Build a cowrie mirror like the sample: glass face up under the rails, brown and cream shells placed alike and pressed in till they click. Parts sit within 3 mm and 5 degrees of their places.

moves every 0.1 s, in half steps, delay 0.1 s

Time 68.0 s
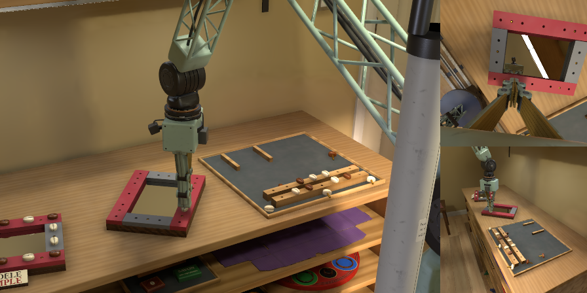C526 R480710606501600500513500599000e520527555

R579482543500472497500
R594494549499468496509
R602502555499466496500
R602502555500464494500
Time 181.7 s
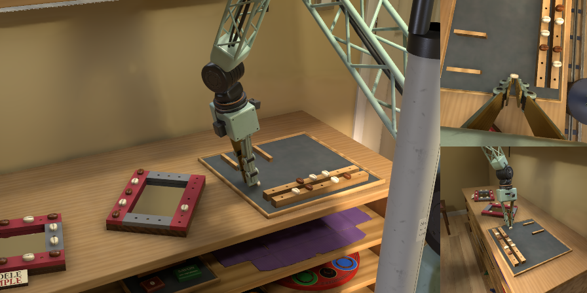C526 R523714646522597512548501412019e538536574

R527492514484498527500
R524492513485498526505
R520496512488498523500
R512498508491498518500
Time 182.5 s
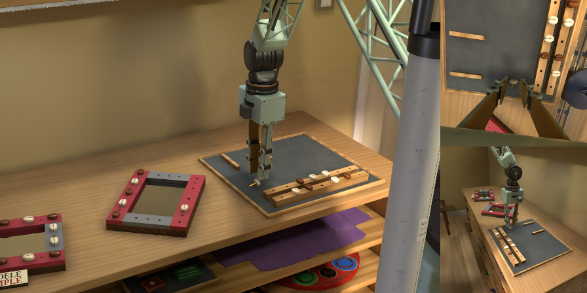C526 R529711650500600500550500413035e554535580

hold
hold
hold
R498510501500506500500
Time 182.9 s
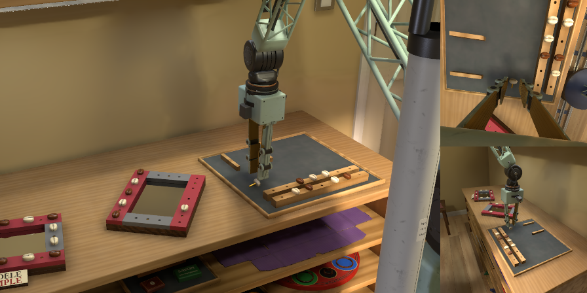C526 R529712650500600500550500413035e554535580

R498518501500510500500
R498524501500510500500
R500522500
R500524500
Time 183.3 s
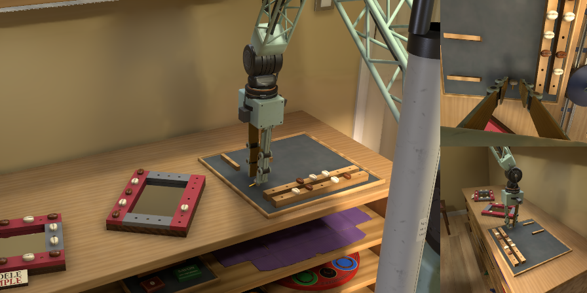C526 R529716650500600500544500410035e553538582

R500522500
R500512500
hold
hold
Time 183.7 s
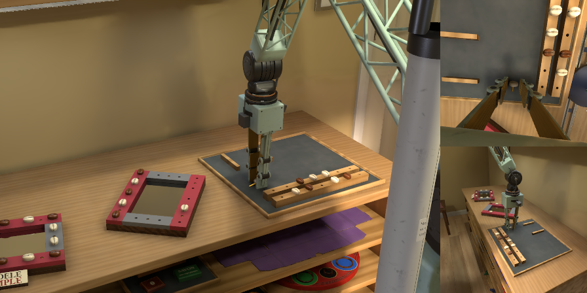C526 R529719650500600500544500410035e553540583

R500500500500500500488
hold
hold
hold
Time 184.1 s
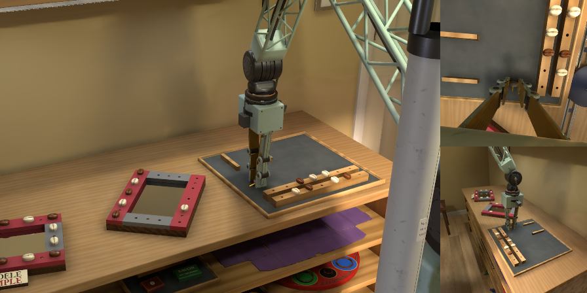C526 R529719650500600500544500410025e553540583

R500500500500500500496
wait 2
R500480500
R499460498
R489442493500506500500
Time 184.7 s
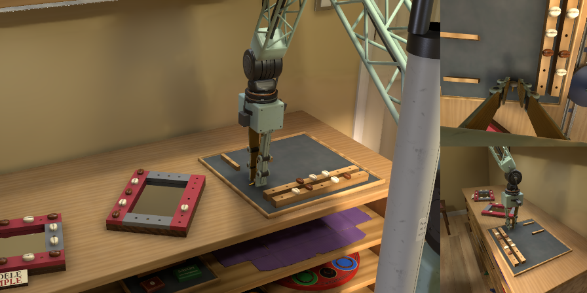C526 R529715650500600500544501410025e553537581

R477446488499512498500
R458460478499522498500
R442480468499532498500
R432496463499536498500
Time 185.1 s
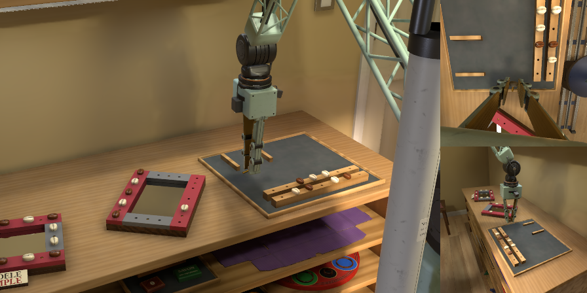C526 R521706646500600501530500405025e549531575

R429500463499538498500
R429500463500538500500
R429502463500538500500
R433504465500536500500
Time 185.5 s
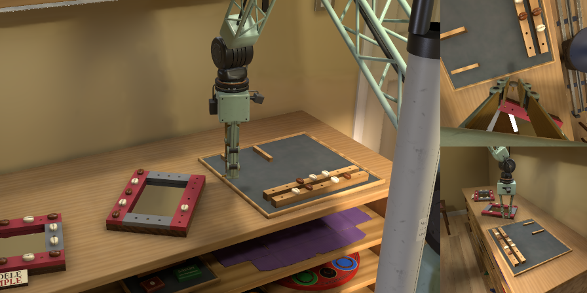C526 R506706637502600501502501400025e539530570

R439508468498532501500
R458516478498522501500
R476522487498512501500
R490524495
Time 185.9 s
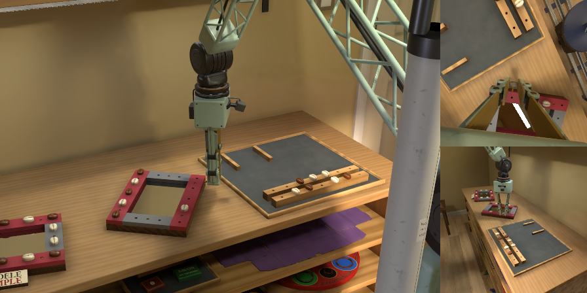C526 R496709632503600500485500401025e532533568

R497514500
R500506500
R500504500
hold
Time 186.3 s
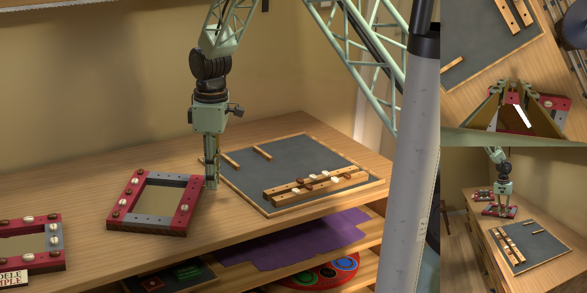C526 R496711632502600500485500401025e532534569

hold
hold
R499522498501502502500
R497542500
R496546501
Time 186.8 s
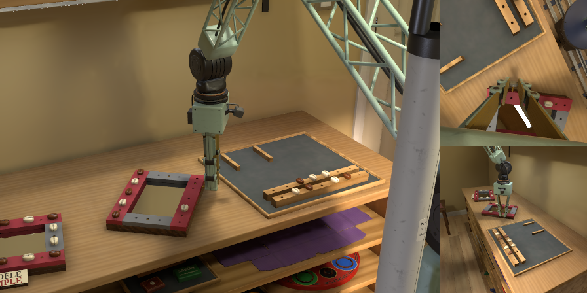C526 R496714632501600500484500401025e531537571

R496526501500500503500
R494500500
R491480502
R488470502
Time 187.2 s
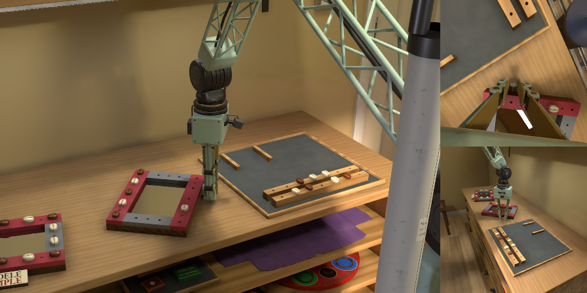C526 R495718632500600500484500401025e530538571

R487476503
R486484502
R486486502
R484488503
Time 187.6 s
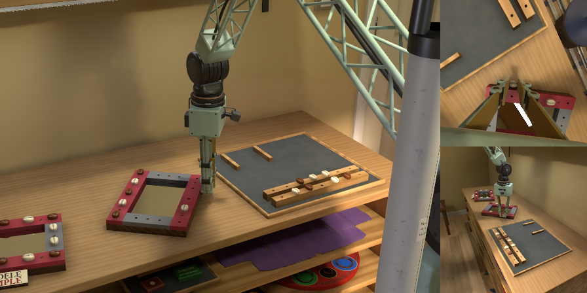C526 R493713633500600500484500401025e530536570

R484488503
R493478501
R500464500
R496460501
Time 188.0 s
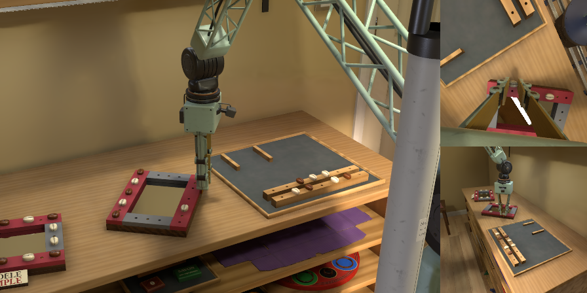C526 R490710633500600500484500401025e530534568

R484470503
R475486505
R474496504500500500500
R483504504
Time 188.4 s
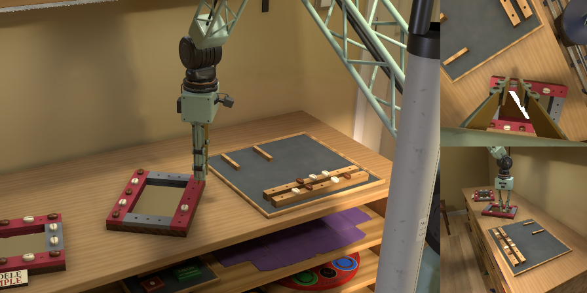C526 R487704634500600500484500401025e528533566

R493508501
R500506500
R500506500
hold
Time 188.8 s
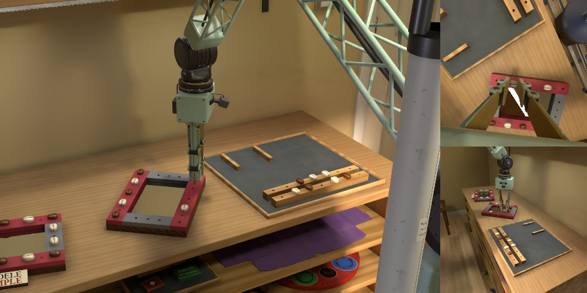C526 R485705634500600500484500401025e528534567

hold
hold
R496502498512502498500
R493506498520504496500
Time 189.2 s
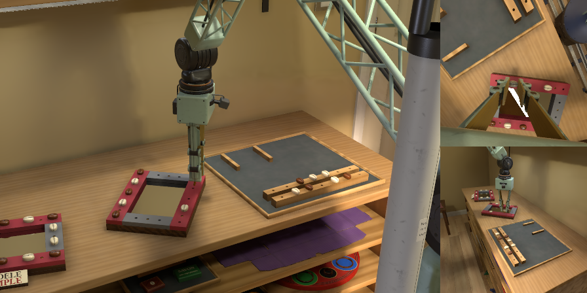C526 R485706634500600501484501401025e527533566

R493508495517504496500
R497512500
R498514501
R498514501
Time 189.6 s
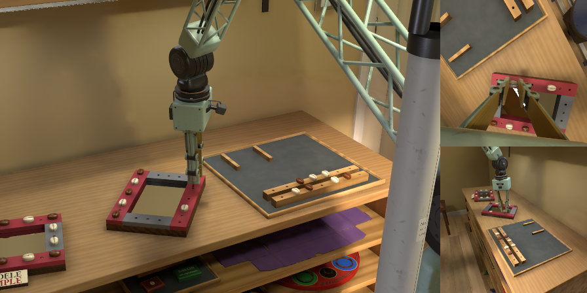C526 R484708634502599510482510402025e525533564

R497514500
R496516501
R494518500
R496518501
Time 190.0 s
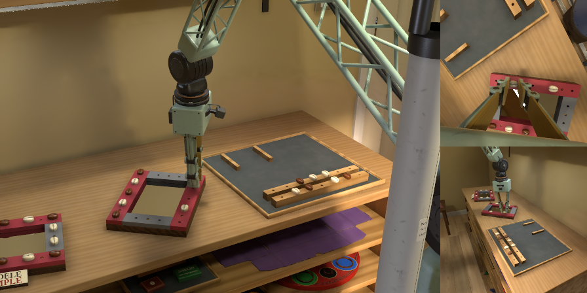C526 R484711634502600509482510402025e523535565

R497512500
R500506500
R500504500
hold
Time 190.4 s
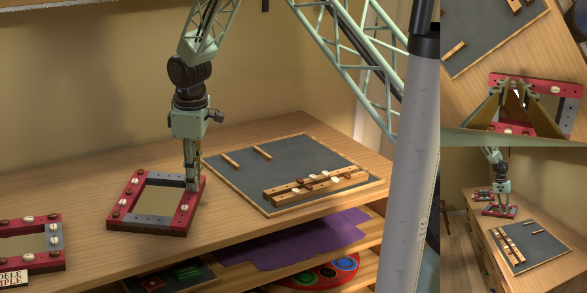C526 R483713634502599510482510402025e523536565

hold
R500504500500500500510
R500504500500500500508
hold
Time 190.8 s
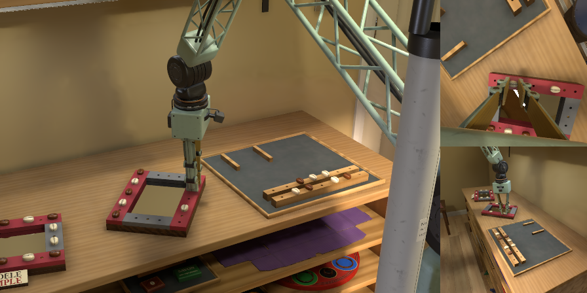C526 R483713634502599510482510402026e523536565

hold
hold
hold
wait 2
R500486503488500502500
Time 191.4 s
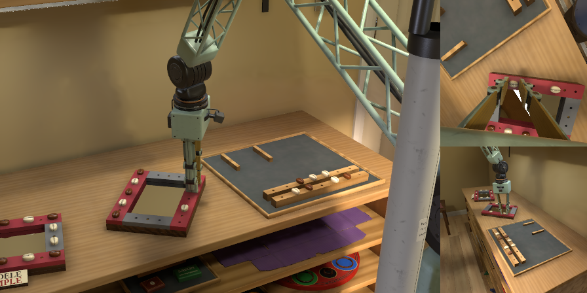C526 R483713634502600510482510402033e523536565

R498474504480500504467
R498476504
R499490498494500502500
hold
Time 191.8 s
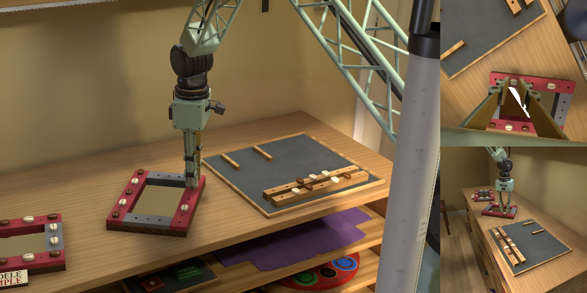C526 R483709634500600501482501402016e525537567

hold
hold
R500502500
R500516500
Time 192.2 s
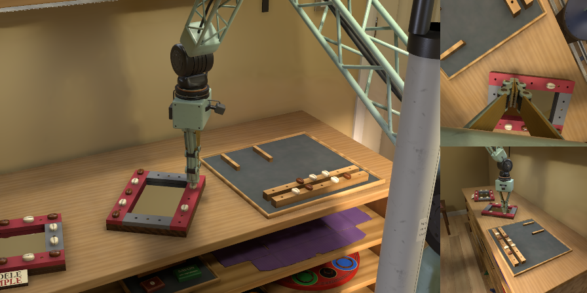C526 R483709634500600501482501402000e525537568

R500528500
R500536500
R500540500
R498542501
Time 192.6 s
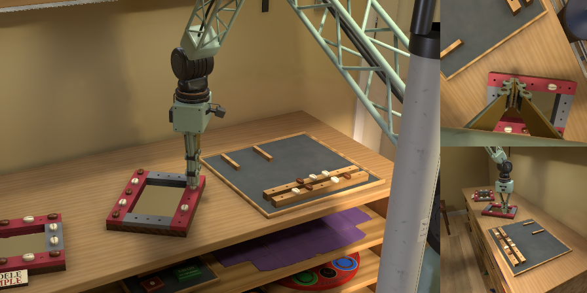C526 R483712634500600501482501402000e525538569

hold
hold
R500518500
R501496502500498500500
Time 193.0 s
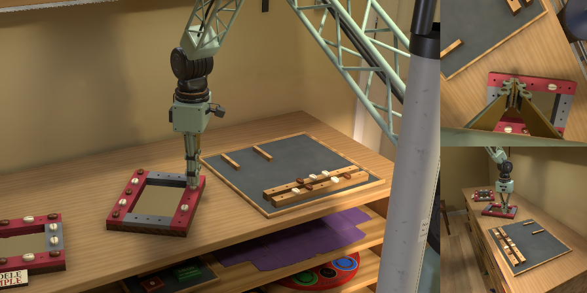C526 R483712634500600501482501402000e525538568

R513484502500490500500
R524476503500480500500
R535482504498470501500
R541492505497464500507
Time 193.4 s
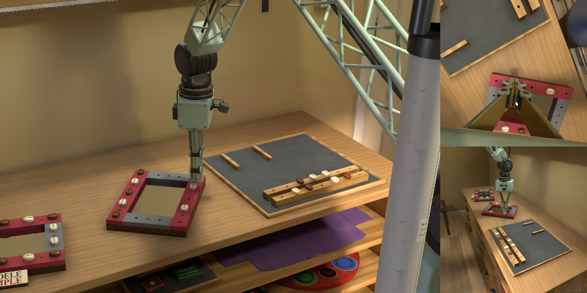C526 R487708635500600501495501400000e528535568

R544498505499464498500
R545498504500464500508
R544500505500462500500
R545502507500462500503
